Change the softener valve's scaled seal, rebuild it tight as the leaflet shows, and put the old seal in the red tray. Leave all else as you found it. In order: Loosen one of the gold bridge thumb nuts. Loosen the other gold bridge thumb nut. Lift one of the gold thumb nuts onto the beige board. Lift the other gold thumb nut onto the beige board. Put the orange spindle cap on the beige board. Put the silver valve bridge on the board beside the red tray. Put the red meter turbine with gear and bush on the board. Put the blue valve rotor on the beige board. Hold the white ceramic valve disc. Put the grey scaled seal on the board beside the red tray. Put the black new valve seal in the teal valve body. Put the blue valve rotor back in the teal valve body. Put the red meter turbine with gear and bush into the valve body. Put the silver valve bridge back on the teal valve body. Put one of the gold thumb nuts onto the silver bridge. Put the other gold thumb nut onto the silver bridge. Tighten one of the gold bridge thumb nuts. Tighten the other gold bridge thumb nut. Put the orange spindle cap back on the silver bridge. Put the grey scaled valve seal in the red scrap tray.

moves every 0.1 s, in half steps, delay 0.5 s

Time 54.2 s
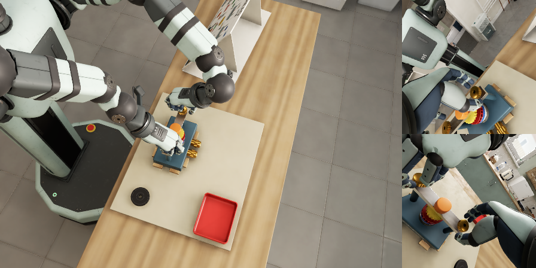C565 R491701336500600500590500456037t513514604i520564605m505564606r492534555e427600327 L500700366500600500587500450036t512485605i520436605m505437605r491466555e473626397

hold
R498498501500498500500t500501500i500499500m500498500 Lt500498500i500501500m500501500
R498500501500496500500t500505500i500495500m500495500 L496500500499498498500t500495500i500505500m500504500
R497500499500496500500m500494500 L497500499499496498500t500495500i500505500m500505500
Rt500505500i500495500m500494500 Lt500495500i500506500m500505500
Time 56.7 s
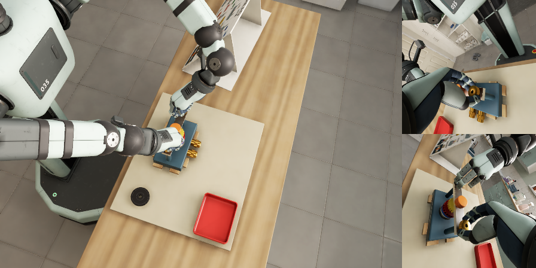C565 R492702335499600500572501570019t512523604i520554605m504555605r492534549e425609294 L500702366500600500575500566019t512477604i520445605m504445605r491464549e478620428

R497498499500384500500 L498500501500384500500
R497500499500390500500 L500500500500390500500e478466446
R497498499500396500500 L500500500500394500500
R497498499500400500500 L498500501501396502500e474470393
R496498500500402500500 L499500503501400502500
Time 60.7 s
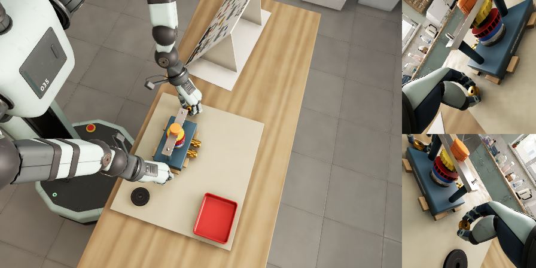C565 R485724320500600500600500503019t513523604i520554605m505555605r492536547e431618291 L505728382500600499422501562019t513477604i520445605m505445605r491464547e480624439

R498498501500498500500t502518494i499490497m499491497 L498500501t502481494i499510497m499509497
Rt501508498i499496499m500496499 L498500501500498500500t501492498i500504499m500504499
Rt500499500i499500500m501500500 Lt500501500i500499500m501500500
R498498501500502500500i500501500m500501500 L498500501501500502500m501499500
Ri500501500 Li499499500m500499500
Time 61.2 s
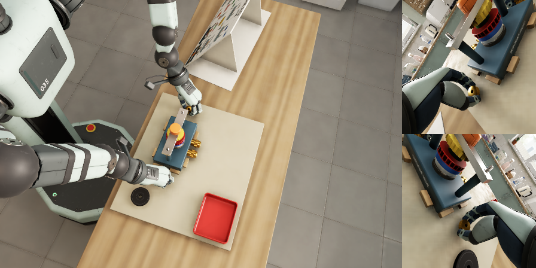C565 R485729320500600500600500503019t513523604i520554605m505555605r492536547e433621291 L505728382500600500422501562019t513477604i519445605m505445605r491464547e480624439

R498496501t500500499i500501500m500501500 L497496502500502500500t501500500i499499500m500499500
R498486501t500498500i500502500m500502500 L497484502t500502500i500498500m500498500
R498472501t500494500i500507499m500507499r500499502 L498466501t500506500i500494500m500494500r500501502
R498448501502496499500t500492500i500508499m500508499r500499504 L497440499t500509500i500491500m500491500r500501504
R500430504503492498500t500495501i500506500r500499504 L496420497t500507500r500501505
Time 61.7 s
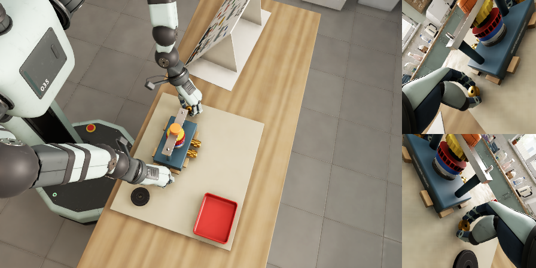C565 R485729320500600500600500503023t513520604i520556606m505556606r492536547e433621291 L505729382500600500421500562023t512479604i520444605m506443605r491464547e480623439

R503416514510488497500t500498500r500499505 L493408483500504500500r500501505
R507412524519484494500r500499504 L487404464500506500500t500501500r500501504
R510418529530482488500t500501500r500499503 L480410445500508500500r500501503
R511432531541484484500r500500502 L477422430500508500500
R511450533552484478500 L474438418500510500500r500500501e477474451
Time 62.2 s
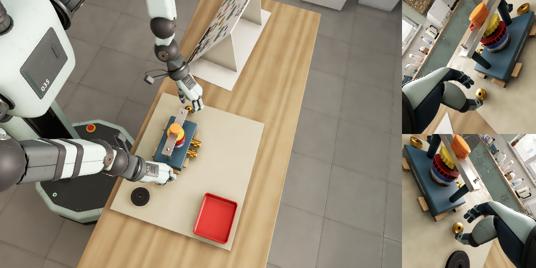C565 R486719320501600501600499506038t513513604i520564605m505564605r492535551e427614291 L505717382500600499422500562040t513487604i519435605m506435605r491465550e474615442

R511466528555484476500 L473456412500510500500e488484442
R509482520550488479500 L472484415500512500500e498498435
R506492515539494483500 L475510427500512500500e508510436
R501498511522498490500 L484534459
L493544488
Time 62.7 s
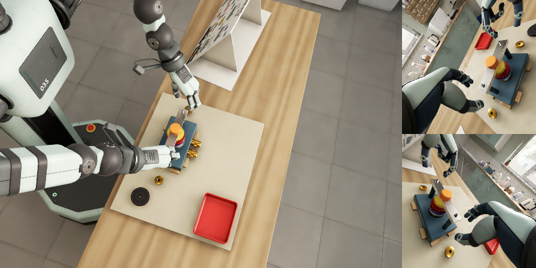C565 R489699329511594532597483518038t513514605i520565605m505565605r492534555e412615277 L500695366500600499427501568042t513488604i519434605m506433605r491466555e463603435

L497540504
L498528505
hold
L498502501
hold
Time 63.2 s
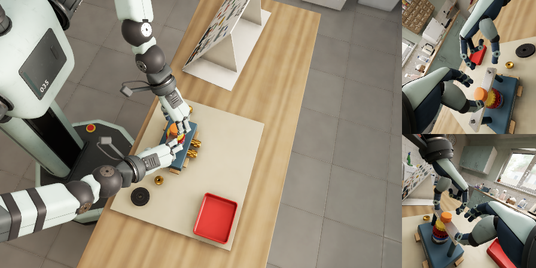C565 R490697332519579558592466517038t513514605i520565605m505565605r492534555e410629267 L495699351500600500431500573042t513488604i519434605m506433605r491466555e465605421

hold
R499498503
hold
hold
hold
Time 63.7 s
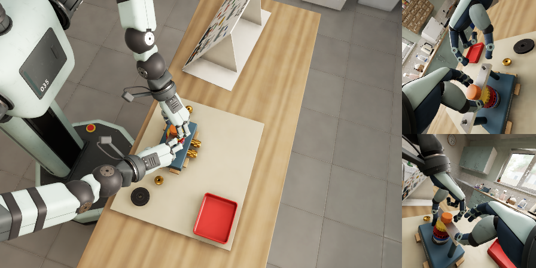C565 R490696333519579558593466517038t513514605i520565605m505565605r492534555e410629267 L495703351500600500432500573042t513488604i519434605m506433605r491466555e466607420

hold
L500498504
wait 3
R501502511t500503500i500496500m500497500 L499500503t500496500i501503500m499503500
R506506522500498500500t500505500i500495500m500495500 L501500502500498500500t500495500i501505500m499505500
R507508528i500494500 L502500503500500500500t500495500i500505500m500505500
R507510528t500504500i500494500m500495500 Lt500496500i500506500m500505500
R505510525t500504500i500494500m500495500 Lt500496500i500506500m500505500
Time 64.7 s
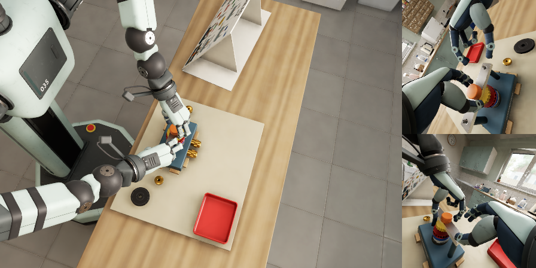C565 R491696333519579558593466517038t513514605i520565605m505565605r492534555e410629267 L495703351500600500431500573042t513488604i519434605m506433605r491466555e466607420

R504510519t500504500i500494500m500495500 Lt500496500i500506500m500505500
R501510511t500505500i500494500m500495500 Lt500496500i500501500m500505500
R500512504t500505500i500494500m500495500 L497500502t500493499i499505499m500503499
R497512504t500505500i500494500m500495500 Lt502478493i498513496m500510496r500500498
R497512502t500505500m500495500 Lt504466485i497520493m499516492
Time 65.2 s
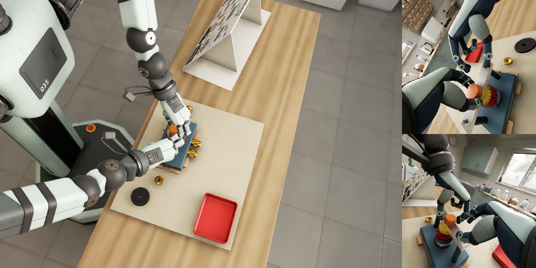C565 R492699338518579558592466518026t513519605i520557606m505559605r492534555e416630270 L496703352500600500431500573030t513483605i520440606m505440605r491466555e467607420

R498512501t500505500m500495500 Lt503473490i498516495m499513495r500500498
R498512501t500505500 Lr500500498
R499510503t500509497i499495498m500496498r500500499 Lr500500498
R499510503t501517493i498491496m499492496r500500497 Lr500500498
Rt498498501i500501500m500500501r500500501 Lt503471488i497518494m501514494r500500498
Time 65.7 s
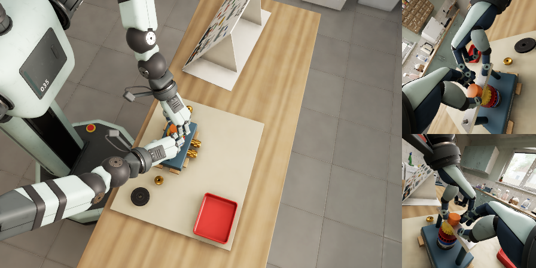C565 R493702340518579558592466518011t513526605i520548606m505551605r492534555e419632270 L496703351500600500431500573025t513480604i520442606m505443605r491466554e467607420

Rr500500501 Lt503474490i498516495m501512495r500499498
Lr500499498
Lt503471488i497518494m499514494r500499498
Rt499496501 L498496501t504466484i496520493m499517492r500499498
R497510502t499495501 L498490501t504467485i497520493
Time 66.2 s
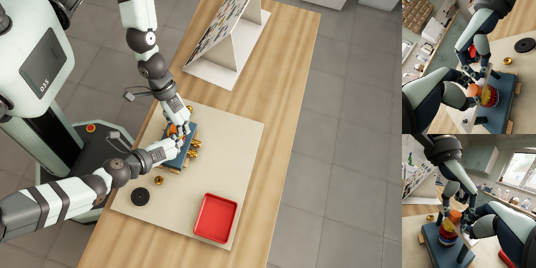C565 R493704340519579558592465517000t513538602i520544604m505546604r492534554e420633270 L496703352500600500432500573024t513479604i520442605m504443605r491466551e467607420

R497512502m500502502 L499482503t503474490i498516495m501512495r500499499
Rt499494501 L499474503t504471488i498518494m500514494r500499499
L499478503t503475490i497516495m500512495
Rt498494502m500503502
Rt498494502 L501496502
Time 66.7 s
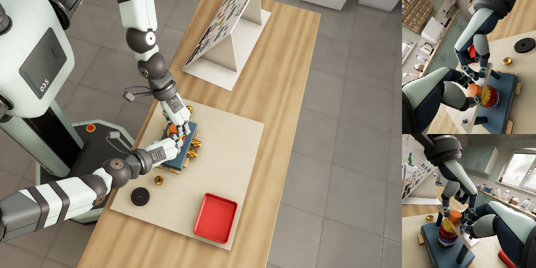C565 R493704340519579558592465517000t513535604i520546605m505546605r492534555e420633270 L496703351500600500432500573023t512479604i520442605m504443605r491464548e467607420

hold
Rt498493501
hold
Rt497492501
Rt497492502
